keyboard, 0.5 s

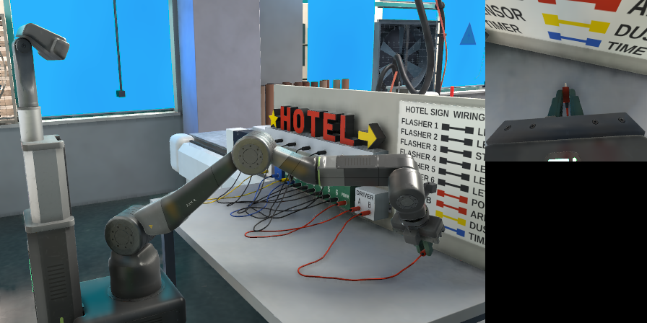R 453 479 1101, 40 82 41, 72 0 -70, 12. Base. Camera 1383, 0 21 98, 100 2 0

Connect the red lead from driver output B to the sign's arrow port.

> a48 r79 w37 e5 x12
